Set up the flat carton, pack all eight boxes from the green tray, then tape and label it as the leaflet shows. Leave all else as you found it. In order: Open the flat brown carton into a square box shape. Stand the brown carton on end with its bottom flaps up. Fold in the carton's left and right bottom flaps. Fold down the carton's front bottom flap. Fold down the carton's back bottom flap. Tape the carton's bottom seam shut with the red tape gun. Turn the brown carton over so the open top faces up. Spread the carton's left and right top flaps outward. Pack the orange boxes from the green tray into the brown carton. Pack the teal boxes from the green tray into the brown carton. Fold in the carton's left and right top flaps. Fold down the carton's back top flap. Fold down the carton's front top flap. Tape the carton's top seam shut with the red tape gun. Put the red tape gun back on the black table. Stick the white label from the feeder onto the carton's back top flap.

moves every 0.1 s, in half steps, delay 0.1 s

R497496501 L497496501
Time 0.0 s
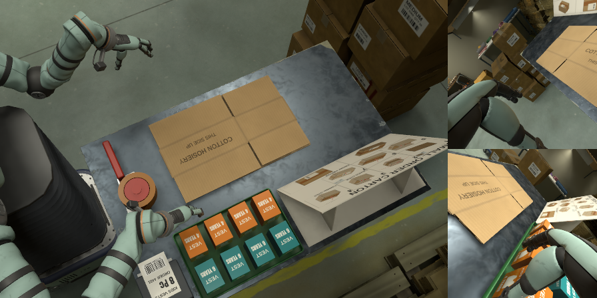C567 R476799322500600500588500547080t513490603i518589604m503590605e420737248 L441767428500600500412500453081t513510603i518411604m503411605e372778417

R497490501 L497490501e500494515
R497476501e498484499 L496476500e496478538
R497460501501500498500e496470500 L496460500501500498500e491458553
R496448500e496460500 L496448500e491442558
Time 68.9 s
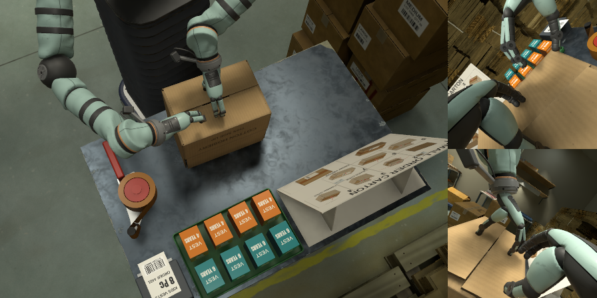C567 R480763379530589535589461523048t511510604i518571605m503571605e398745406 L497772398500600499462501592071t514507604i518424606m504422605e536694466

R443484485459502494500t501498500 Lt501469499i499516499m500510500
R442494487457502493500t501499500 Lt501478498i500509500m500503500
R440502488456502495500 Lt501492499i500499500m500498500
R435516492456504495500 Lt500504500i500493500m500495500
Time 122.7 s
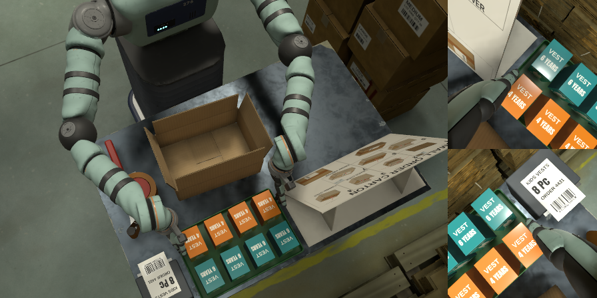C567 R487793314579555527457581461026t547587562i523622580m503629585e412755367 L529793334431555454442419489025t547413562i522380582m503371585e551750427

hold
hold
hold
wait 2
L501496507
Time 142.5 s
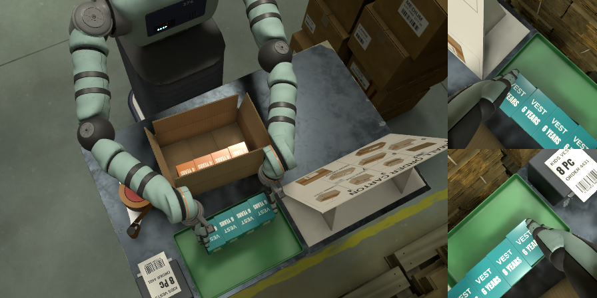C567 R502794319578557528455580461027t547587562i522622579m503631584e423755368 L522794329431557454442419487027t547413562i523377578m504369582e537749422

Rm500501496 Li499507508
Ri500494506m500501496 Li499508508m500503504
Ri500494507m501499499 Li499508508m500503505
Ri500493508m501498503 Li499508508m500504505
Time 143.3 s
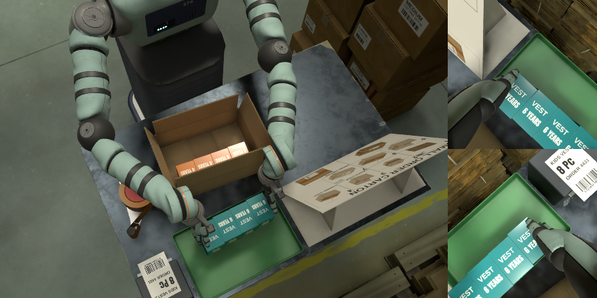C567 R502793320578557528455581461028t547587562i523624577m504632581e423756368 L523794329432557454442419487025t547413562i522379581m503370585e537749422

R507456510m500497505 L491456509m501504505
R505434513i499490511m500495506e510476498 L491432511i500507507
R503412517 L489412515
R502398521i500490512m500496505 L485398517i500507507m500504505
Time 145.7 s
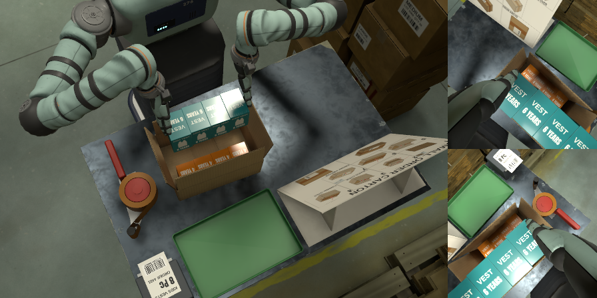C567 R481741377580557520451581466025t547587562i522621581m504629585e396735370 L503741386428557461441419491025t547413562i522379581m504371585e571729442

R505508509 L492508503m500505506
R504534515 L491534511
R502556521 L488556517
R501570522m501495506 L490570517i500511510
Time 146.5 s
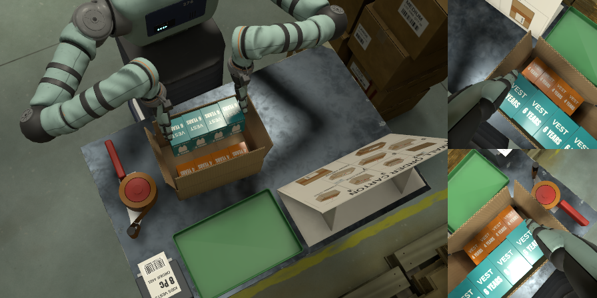C567 R479764382580557519451580466025t547587562i522621581m504629585e391749371 L501764390428557461441419491025t547413562i522380581m504371586e575744444

R503556512 L490556507e502554505
R505550509 L489550504i500511510m500505504e502546505
R507546508i500488511 L490546502i500511510e500542504
R507542508 L491542500497504503500e499540506
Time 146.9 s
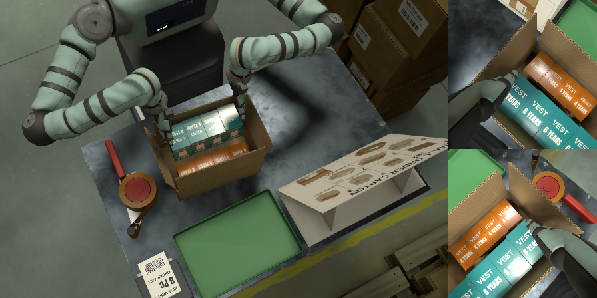C567 R479774383580557520451580466025t547587562i522621581m504629585e389756372 L501774391428557461441420491024t547413562i522380582m503372586e576751445

R506544507m500495506 L493542501
R506546505i499488511 L493544501i500511511m500504505
R508546506i499488511 L491546500
R508542506m500496504 L492544498i500511511
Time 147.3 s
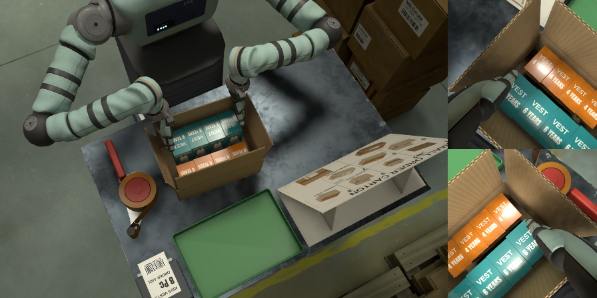C567 R479786383580557520451580466025t547587562i522621581m504629586e387763374 L501786392428557461441420492025t547413562i522379581m504371585e576759447

R506536505 L494538499
R506526507 L491526500i500511511
R507516508m500495505 L491516500
hold
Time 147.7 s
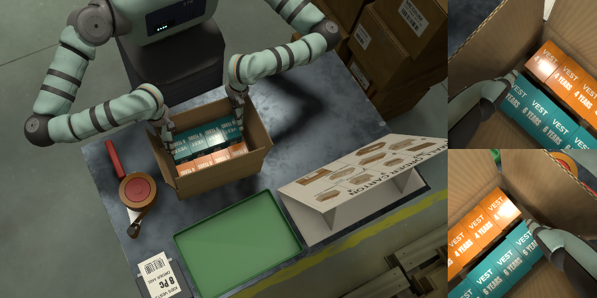C567 R479792383580557520451580466025t547587562i522621581m504629586e386766375 L501792391428557461441420492025t547413562i522379581m504371585e576762448

R508500506
Li500511510
Rm500496504 Lm500506506
R505498504502498496500 L493498501i499511510
R501500503500500500500 L497500501500500500500i499512511
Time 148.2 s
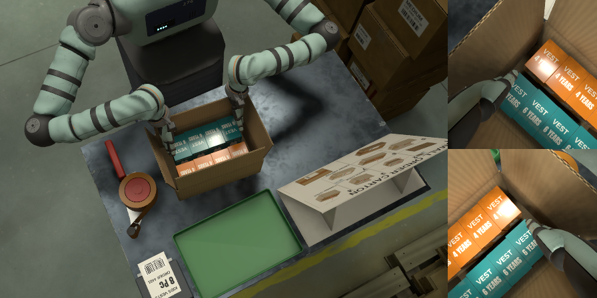C567 R479793383579557520450580466024t547587562i523620582m504628586e386766375 L501793392428557461441420492024t547413562i523380581m504372586e576763449

R497502501498500504500 L499500502502500496500m500505505
R496502500497500505500 L501500503502500496500
R494500499497500505500m501498502 L503500503501500494500
R497498501m500501499 L504500502m500500501
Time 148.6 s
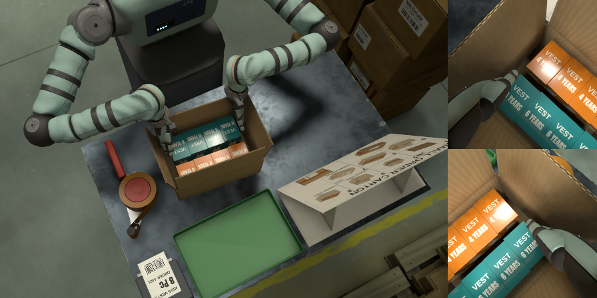C567 R477794382577562518446577465020t547587562i522615587m504625590e386764375 L502794392431562462437423490019t547413562i522385587m504376591e575760447

R498498504500500500500i500492506m500503497 L501498503500500500500i500507506
Ri500495504m500504496 L499498502500500500500i500505504m500497497
R501498503500500500500 Li500503503
Ri500497503m500503497 Li500502502m500497497
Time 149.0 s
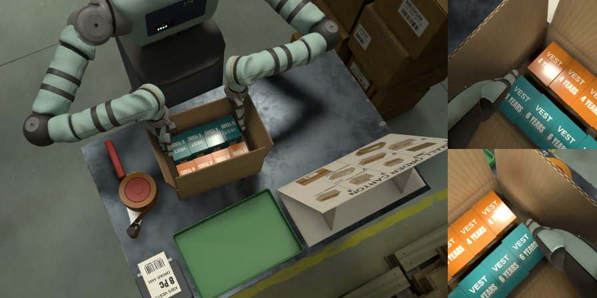C567 R477794382576562517446576465021t547587563i522614588m504627587e386764375 L502794392432562462436424489020t547413562i522386587m504375590e575760447

Ri500498502 Li500501501m500499498
Ri500499501 Li501500500m500497496
Ri500501500 Li500499499m500499499
Ri500501499m500501498 Lm500497496
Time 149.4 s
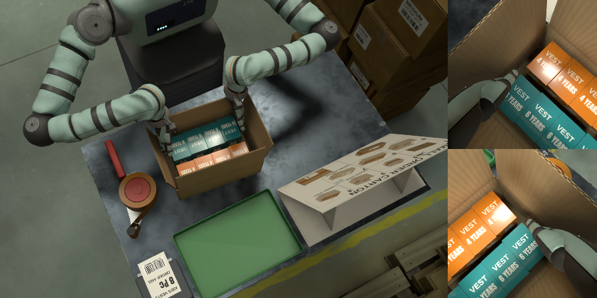C567 R477794382576562517446576465023t547587562i522616587m504630585e386764375 L502794392432562462436424490022t547413562i523383585m504373587e575760447

Ri500502498 Lm500498497
Ri500502498m500501499 L502498501m500499498
Ri500502497m500501499 L504498502i500499500
Ri501502496m500501499
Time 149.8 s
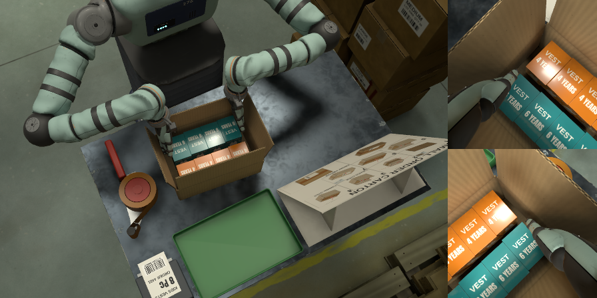C567 R477794382576562517446576465024t547587562i522617586m504630585e386764375 L502794391432562462436424490022t547413562i522382584m503373588e575760447

Ri500503496m500501498
Li500499498m501497497
Rm500501498 Li500498497
R499484502 L503484503m501497496
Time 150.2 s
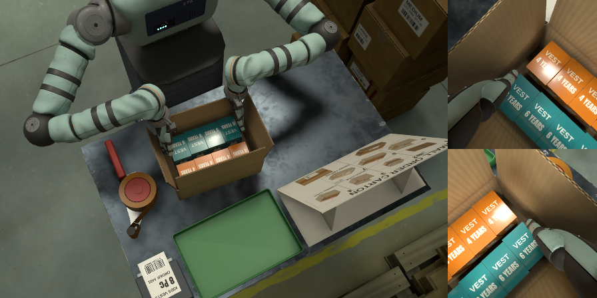C567 R477794382576562517446576465023t547587562i522618585m504628586e386764374 L502794391432562462436424490024t547413562i522381583m503372586e575760447

R497466503i501503496 L503466503m501497496
R497444503 L503444503
R497426501 L503428503
R497412501501500498500i500502497e509460491 L505414504499502502500e503458495
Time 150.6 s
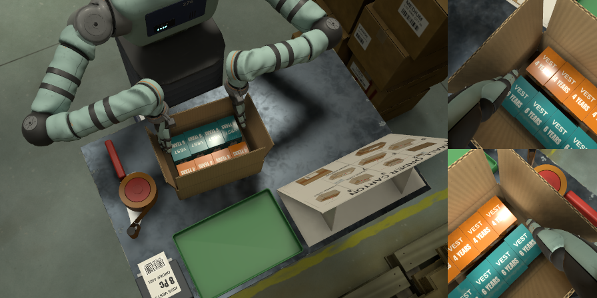C567 R477783382576562517446576465024t547587562i522618584m504629585e387757373 L502783391432562462436424490025t547413562i522379581m504370584e575753446

R497402501503498495500i500499500e509460491 L505402504497502505500m499500500e502456496
R496398498503498495500m500500501e508454493 L505398503499502506500m499502502e501450498
R496398494501498494500i500503496 L509398500499502506500e500448500
R497402483502498492500 L518402490497502507500m500501502e504450506
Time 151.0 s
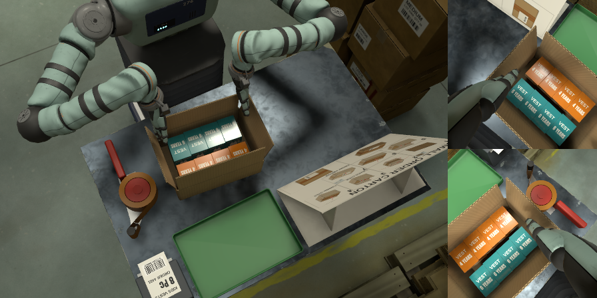C567 R476761381579559519449579466023t547587562i522616587m504630585e389747371 L504761391429559462439421491025t547413562i522379581m504371585e576742445

R497410468504498491500m500499501 L529410480496502509500e507460510
R498424462504498491500 L534424474496500509500e505472509
R500442462502498492500i500499500 L531442475497500507500
R497464477i500502497 L520464485
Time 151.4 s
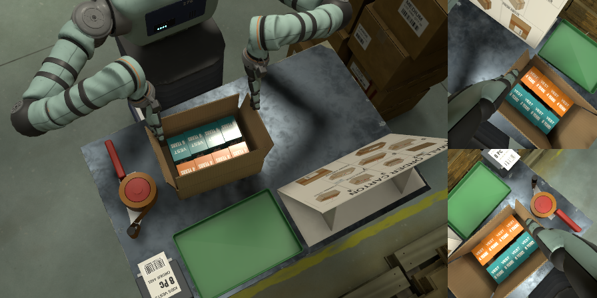C567 R475745373582553522455583467024t547587562i522618585m504629586e388739372 L510745386425553461444417494025t547413562i522379581m504371585e577734447

R498486495 L508486497499500502500
hold
hold
hold
hold
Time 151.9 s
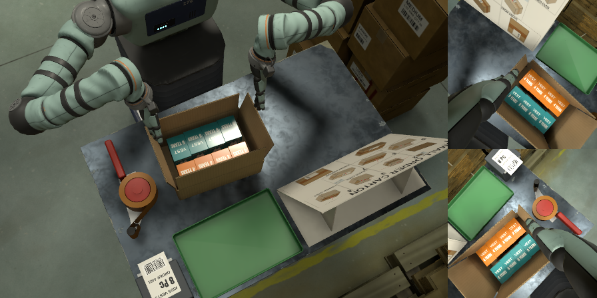C567 R475743372582553522455583467024t547587562i522618585m504629586e388739372 L511744385424553461445417494025t547413562i522379581m504371586e577734447

hold
R499498502 L497498503
hold
Ri500499500
Ri501502497
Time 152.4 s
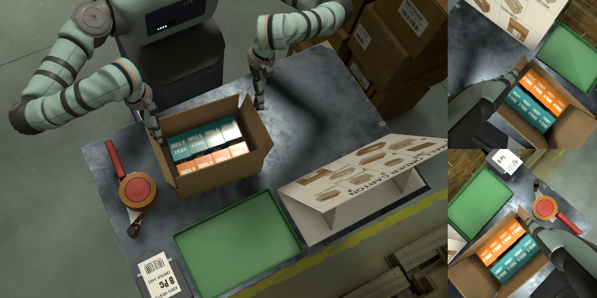C567 R475743372582553522455583467024t547587562i522618585m504629586e388739372 L511744385424553461445417494025t547413562i522379581m504371586e576734447

hold
R513500501 L488500503
R545508499i500503496 L457508507
R573516494499502502500 L428516509499500497500
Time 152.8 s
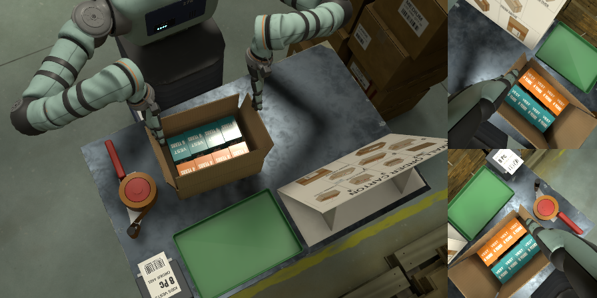C567 R478744372582553522455583467024t547587562i522618585m504629586e389739371 L508744385424553461445417494025t547413562i522379581m504371586e576734447

R589522493498502504500 L408522508500500496500
R594526492 L403528510502500496500
R586534491497502501500 L410534514e447522453
R569546490497502501500 L430546518
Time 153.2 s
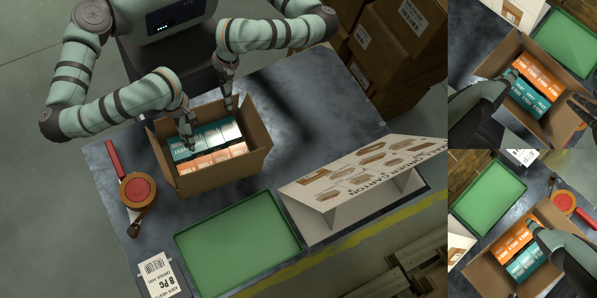C567 R497750369581555521453582467024t547587562i522618585m504629586e406739367 L489750387426555461443418493025t547413562i522379581m504371586e566734437

R539558487 L462558520500500500500
R517554482 L485552524
R509530476 L492528527
R509506476e511512501 L491508529
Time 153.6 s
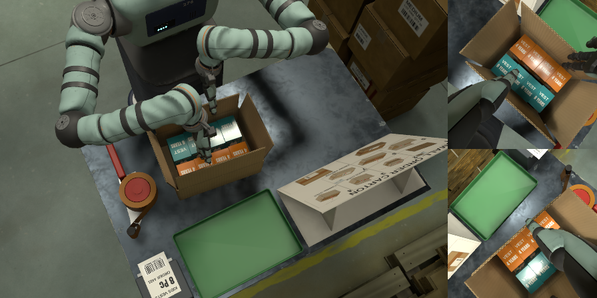C567 R505762364581555520453581467024t547587562i522618585m504629586e413746367 L480762392426555461443418494025t547413562i522379581m504371586e561743433

R510498474 L491500529m500501501
R512498475 L492498527
R510498478i502503496 L492498523
R506496487i503503496 L495496515m496500499
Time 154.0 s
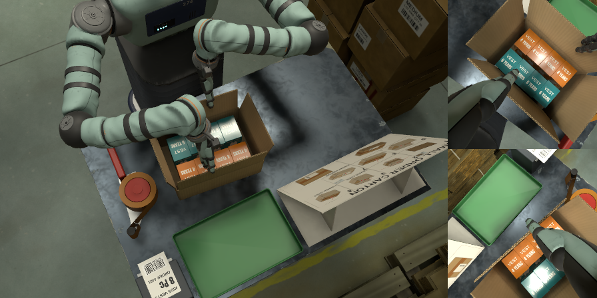C567 R507762359581555520452581467024t547587562i519618584m504629586e416746367 L478763397426555461443418494024t547413562i522379581m507372586e561743433

R500494500i504503495 L500492504m496499498
R494484513 L503484493
R490472526i505503495 L508472484m495499499
R486454531i505503495 L512456479m494500500
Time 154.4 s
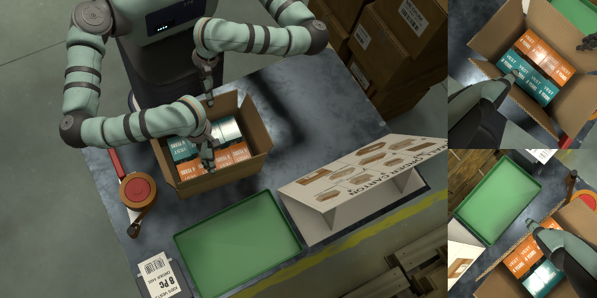C567 R507761360581555520452582467024t547587562i521619583m504629586e416746367 L479761396426555462443418494025t547413562i522379581m506371585e561742432

R483432527i503500498 L517434482e499466502
R469428525i500500499 L533426485m499500500
R438446520501500498500i498500500 L564444481499500502500m502500500
R417464517502498496500i498500500 L588464477498500504500
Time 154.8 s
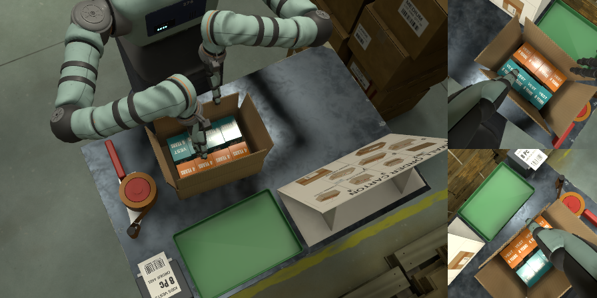C567 R498747365582555519453582467024t547587562i523618585m504629586e409737367 L488747390426555462443418494025t547413562i522379581m502371585e564733436

R407474517504498495500i499503497e417508513 L598474474497500505500
R407478517e417508517 L598478474497500505500m501500500
R416480516501498498500e425504520 L588480477
R434484514501498498500i500500499 L567484484499500502500
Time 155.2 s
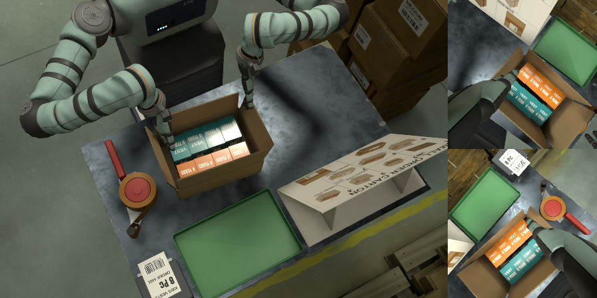C567 R479742368583552521456584468025t547587562i522620582m504629586e391738371 L508742384423552462446416495025t547413562i522379581m503371585e575733446

R465490508i500500499 L534490494
L509496500498500499500
Ri500499500
Ri500502497 L501498503
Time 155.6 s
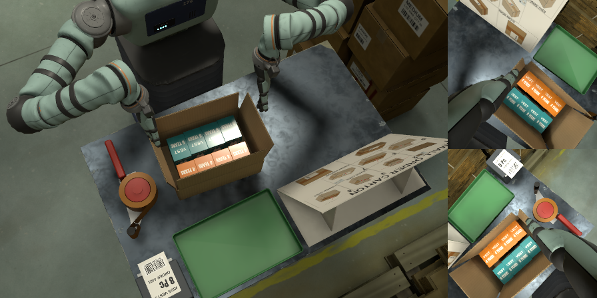C567 R474741369583551521457584468024t547587562i522618585m504629586e387738372 L513741383423551461446416496025t547413562i522379581m504371585e577733448

Lt501501500i500501501
Lt513512507i499506507m500504504
Lt519535522i497515514m500514512
Lt506560536i496522518m500528518
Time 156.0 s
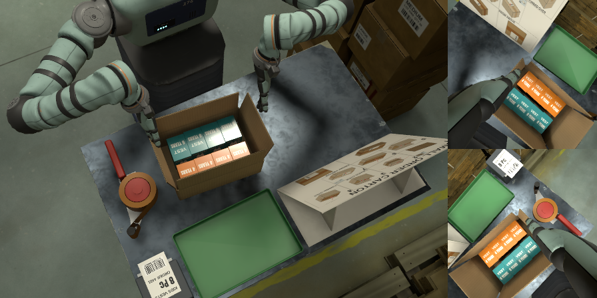C567 R474741369583551522456584468024t547587562i522618585m504629586e387738372 L513741383423551461446416496030t558423569i521385588m504376590e577733448

Lt472576536i497521515m500527514
Lt453568523i498515509m500522509
Lt460543508i499512506m500515503
Lt478523498i499507503
